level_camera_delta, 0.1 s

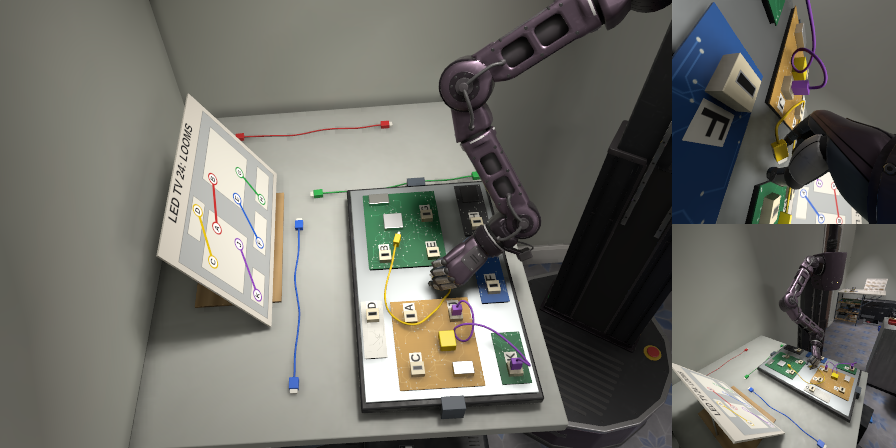R 142 985 651, -58 74 35, -52 -1 -85, 16, tips 12 19 105, 13 59 106, 6 36 62, -8 34 55, -18 34 48. Base. Camera 1040, -5 78 63, 100 6 0

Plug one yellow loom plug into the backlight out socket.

R502486499498500496501t500500500i500500500m500500500r500500500l501499502 B500500500
